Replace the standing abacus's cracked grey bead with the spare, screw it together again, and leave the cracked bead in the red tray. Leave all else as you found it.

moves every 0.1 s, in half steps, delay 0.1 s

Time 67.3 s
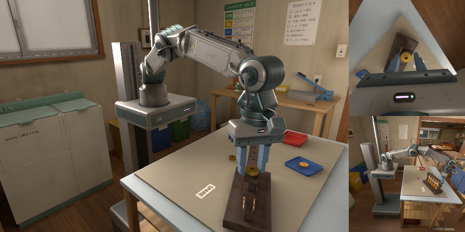C519 R545573358500600501401500511039e501497432

R501500502498626501500
R501500502499624503500
R503498501500624500500
R502500499500624500500
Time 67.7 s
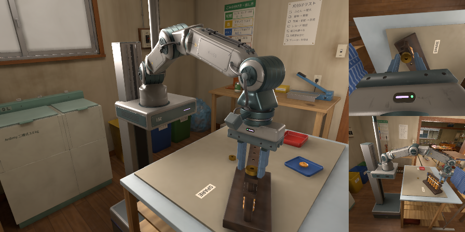C519 R545573358500600500447500585039e504496434

R500498500500624500500
R500500500500624500500
R500500500498624501500
R497500499498624501500
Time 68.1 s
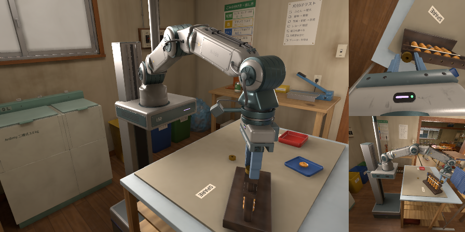C519 R546573358500600500523500597039e507496435

R498500501500624500500
R498500501500624500500
R500500500500624500500
R502500499500624500500
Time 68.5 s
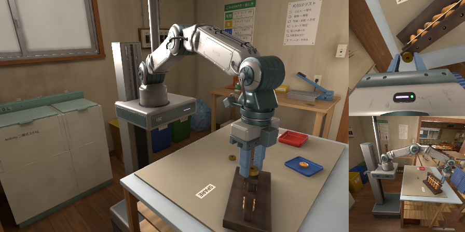C519 R545573358500600500595500533039e511495437

R500500500500624500500
R500500500500624500500
R501500502500624500500
R500500500500624500500
